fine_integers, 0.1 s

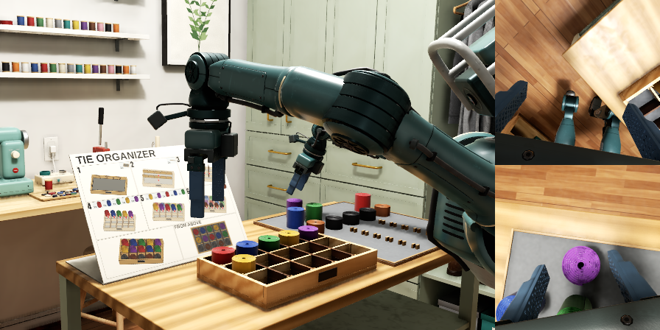R 492 -655 103, 40 -11 -91, -27 -96 0, 68. L 533 182 242, 0 0 -100, 0 -100 0, 110. Base. Camera 289 1025 443, 21 -97 -16, -98 -21 2
49182,-65460,10257,29833,-4041,6555,6821,53324,18235,24197,31415,16,40,11000,0,0,0

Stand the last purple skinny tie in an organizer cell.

49150,-65626,9515,29827,-4132,6557,6821,53318,18260,24155,31417,21,32,11000,-28,-2,-1
